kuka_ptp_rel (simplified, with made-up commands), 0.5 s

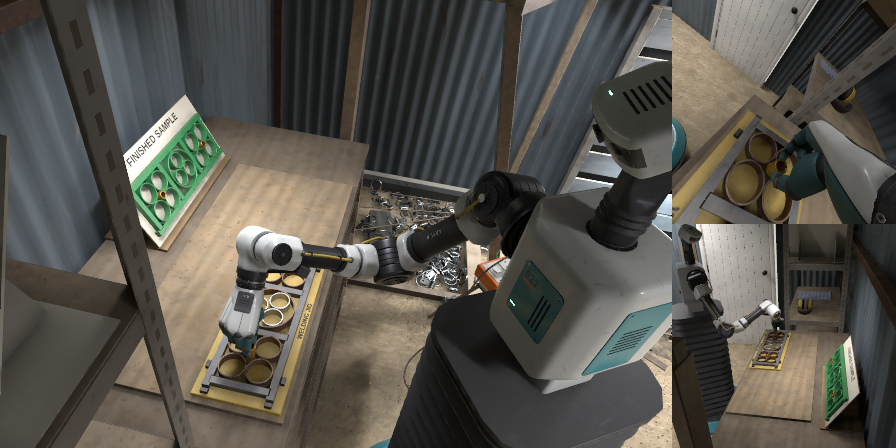R joints 16 27 103 59 -92 -45, 466 -264 85, 1 3 -100, 50 86 4, 9, tips 15 29 124, 15 62 126, 7 45 63, -10 43 56, -22 42 51. Torso joints 442. Base. Camera 550 323 959, -29 -69 -66, -94 32 9

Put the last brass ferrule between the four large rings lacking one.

PTP_REL {A1 -0.33, A2 -0.15, A3 -0.51, A4 0.25, A5 0.71, A6 -1.16}
GRIP(0.0)
SET_ring({ring_x 0.1, ring_y -0.3, ring_z 1.2})
